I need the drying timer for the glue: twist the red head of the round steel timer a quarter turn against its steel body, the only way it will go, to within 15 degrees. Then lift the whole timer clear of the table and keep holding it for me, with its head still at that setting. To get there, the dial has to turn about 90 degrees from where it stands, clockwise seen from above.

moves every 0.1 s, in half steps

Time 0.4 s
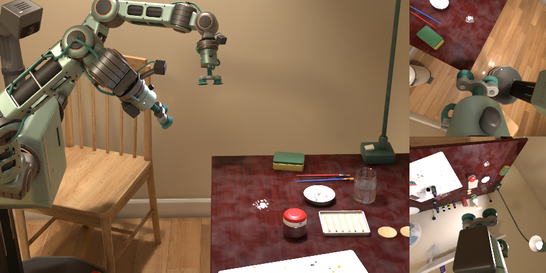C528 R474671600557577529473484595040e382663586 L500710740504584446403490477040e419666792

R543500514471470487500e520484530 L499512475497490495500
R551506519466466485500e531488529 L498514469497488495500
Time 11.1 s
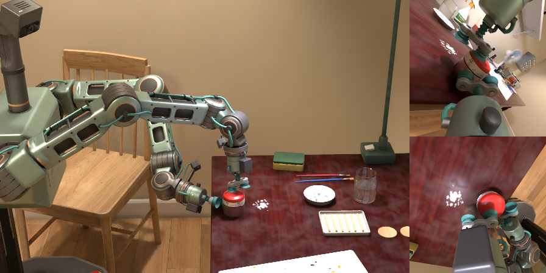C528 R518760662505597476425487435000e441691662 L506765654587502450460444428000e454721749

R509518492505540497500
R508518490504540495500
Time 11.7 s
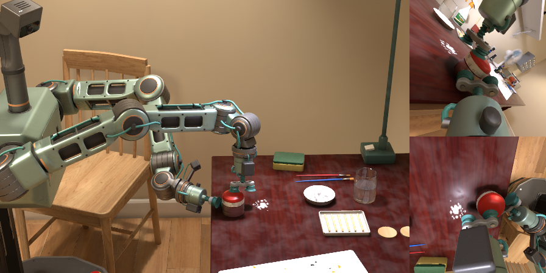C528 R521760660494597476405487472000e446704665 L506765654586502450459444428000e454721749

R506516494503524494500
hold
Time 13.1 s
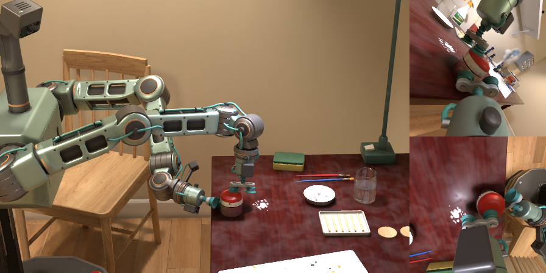C528 R521760659489597477402485486000e447707665 L505765654586501449458444428000e454721749

hold
hold
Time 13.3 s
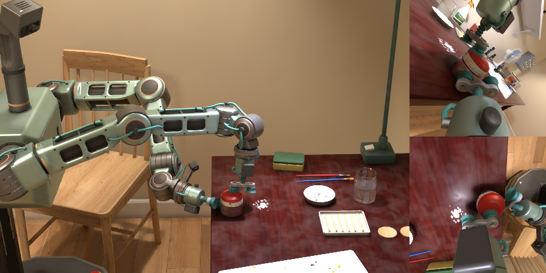C528 R521760659489597477402485486000e447707665 L505765653587502450459444428000e454723749

hold
R502502499501502495500
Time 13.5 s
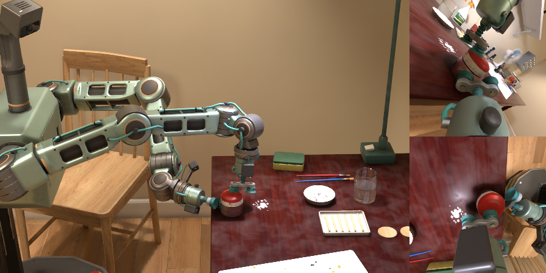C528 R521760659489597477402485486000e447707665 L505765653587502450460444428000e454723749

R504502495501514495500
R507504492502528496500 L502500499499504498500
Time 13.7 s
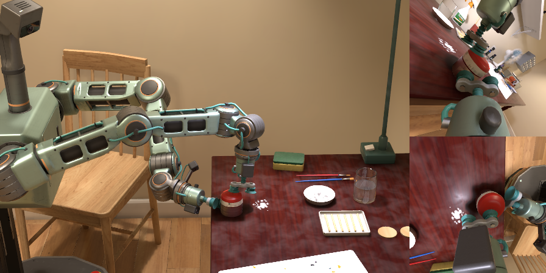C528 R521760658487597478401485492000e447708665 L505765653587502450460444428000e454723749

R508506490502534496500
R507506492501530495500 L504500500
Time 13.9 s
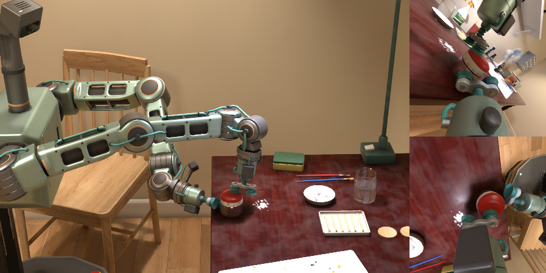C528 R521760658484597479401484502000e449712664 L505765653587502450459444427000e454723749

R507506496
R506506499501504495500
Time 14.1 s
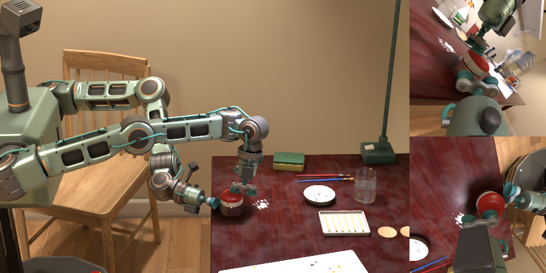C528 R521760657483597480402485509000e449713663 L505765653587502450459444427000e454723749

R504506500
hold
hold
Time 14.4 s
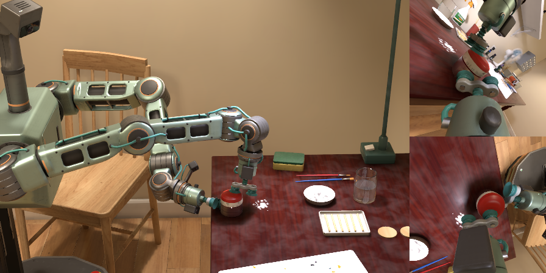C528 R521760657483597481402485510000e449713663 L505765653587502450459444427000e454723749

R504506500500498496530
hold
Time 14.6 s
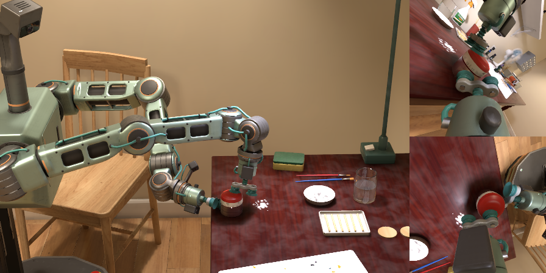C528 R521760657483597480402485509000e449714663 L505765653587502450459444427000e454723749

hold
hold
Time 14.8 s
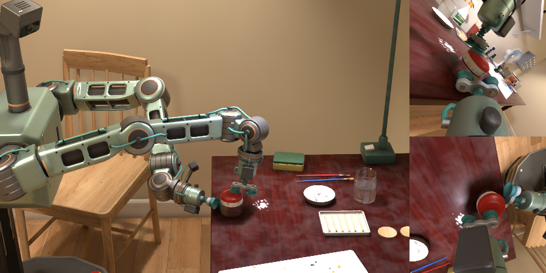C528 R522761657484597480402485509040e449714663 L505765653587502450460444427000e454723749

hold
R503502501501500497500
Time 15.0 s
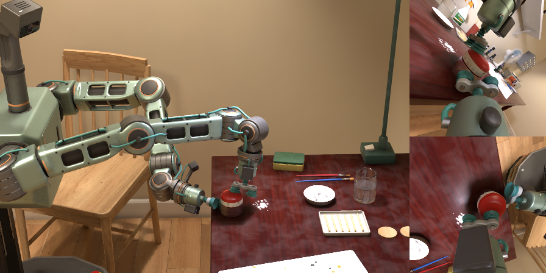C528 R522761657485597480401486509040e449713663 L505765653587502450459444428000e454723749

R500496500
R498476497501500495500
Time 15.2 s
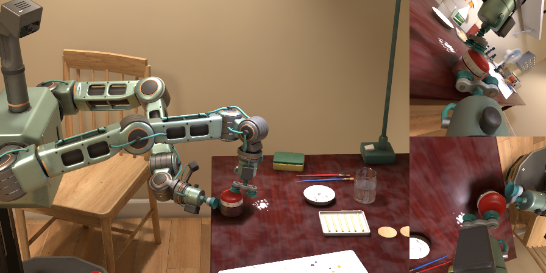C528 R522761657485597481401487509040e449713663 L505765653587502450460444428000e454723749

R498454492502500487500
R495442484505498476500
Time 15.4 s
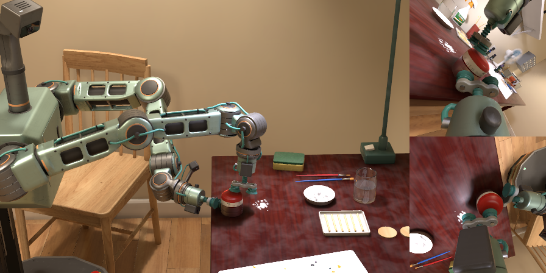C528 R522756656489598481401491509040e448708663 L505765653587502450460444427000e454723749

R489442477504498467500 L500496500
R482444469501498467500e463382417 L500484500
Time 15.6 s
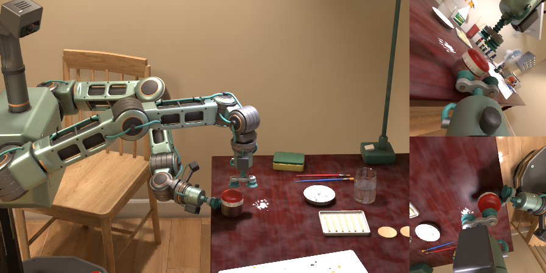C528 R521751654501599483400502508040e445698659 L505765653587502450460444428000e454723749

R479446468501498467500e455384383 L502468499
R475446466503496466500 L501448497
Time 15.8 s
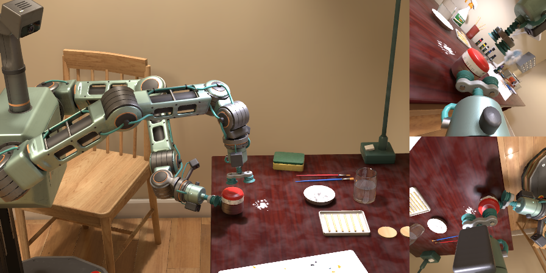C528 R519745651512598484401513507040e441685647 L506762653587502451460444428000e455722750

R475448461504496463500 L501436497498506497500
R472452456504496463500 L503430498e497466515
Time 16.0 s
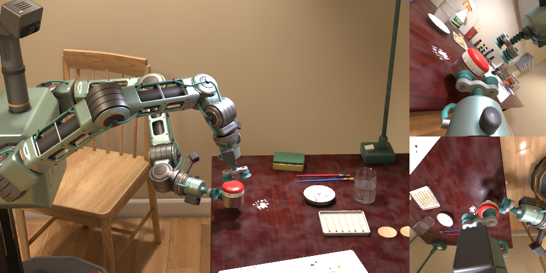C528 R516740647525596485404526506040e435677633 L506756653587502450460444428000e455721753

R469456451504496463500 L504430495500508496500
R465460444505496465500 L506428494
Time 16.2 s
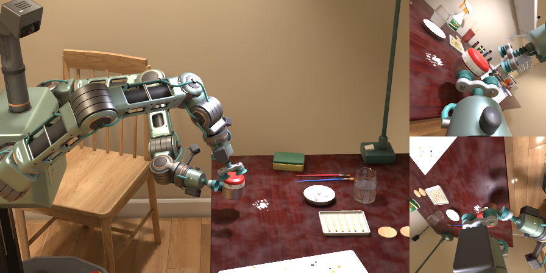C528 R513735642538592487408539505040e428672620 L506749653586502449459444428000e454718754

R462464439505498465500 L507432496500506496500
R459466429505498465500 L507444496
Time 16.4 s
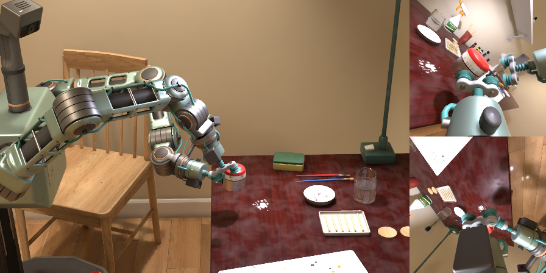C528 R509731636550586489414551505040e420670608 L507742653586501449458444428000e454716756

R456470424503498470500 L506458494
R460478431502498480500e438518409 L502476496
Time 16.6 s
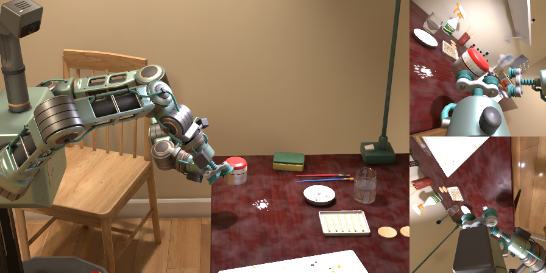C528 R505728628560580491420560505040e412670596 L508737652586501449458444428000e454715756

R470486448501498490500e457522435
R484494472
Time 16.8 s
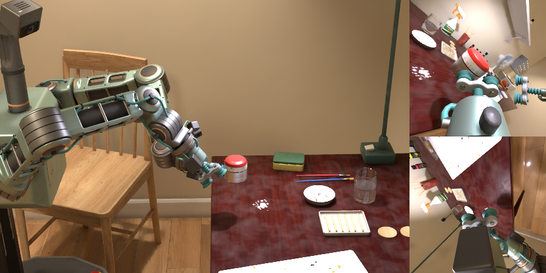C528 R501726622563577492423564505040e407672589 L507736652586501449458444428000e454715756

hold
hold
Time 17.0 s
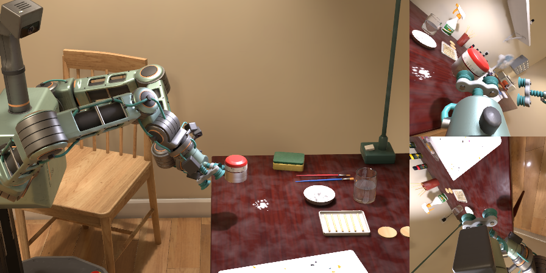C528 R500726621563577492423564505040e406673587 L508736652586501449458444428000e454715756

hold
hold
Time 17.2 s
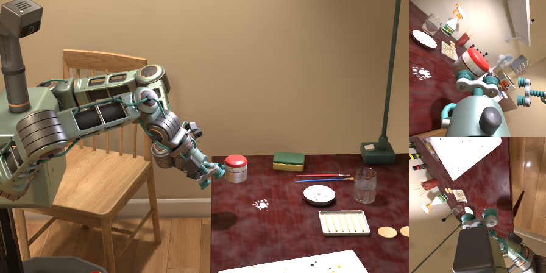C528 R501726621563577492423564505040e406673588 L508736652586501449458444429000e454715756

hold
R500500500 L499498498
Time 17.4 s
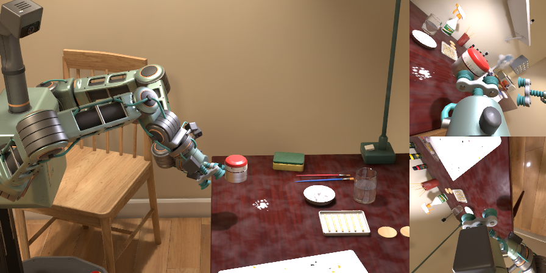C528 R501726621563577492423564505040e406673588 L508736652586501449458444428000e454715756

hold
hold
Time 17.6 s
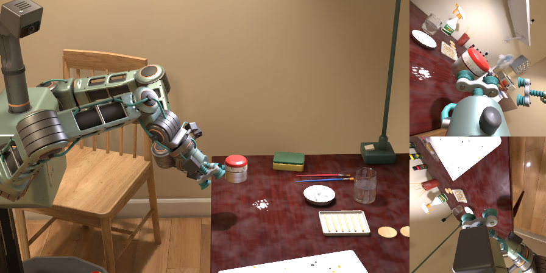C528 R501726621563577492423564505040e406673588 L508736652586501449458444429000e454715756

hold
hold
